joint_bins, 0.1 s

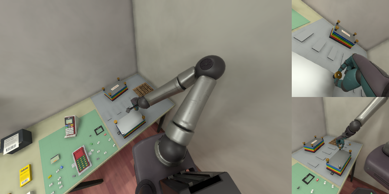R joints 46 49 64 135 52 -35 -82, 430 96 956, 0 0 -100, 95 30 0, 10, tips 15 28 125, 15 64 126, 7 44 74, -10 40 66, -22 39 60. Torso joints 762. Base. Camera 13 132 1640, 58 -17 -80, -28 -96 0

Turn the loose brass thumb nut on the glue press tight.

127 128 129 129 130 125 131 0 129 137 125 129 120 124 128 128 126 128 128 126 128 128 126 128 128 128 128
